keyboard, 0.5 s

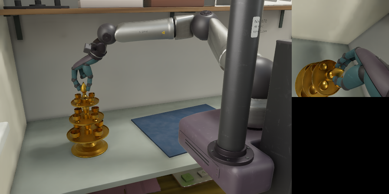R -251 294 947, 0 100 0, -95 0 31, 20, tips 16 27 125, 24 62 126, 7 63 125, -10 43 56, -22 41 51. Base. Camera 569, 0 34 94, 100 1 0

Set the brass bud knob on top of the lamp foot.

> f1 w1 e6 x15 thumb -1 1 0
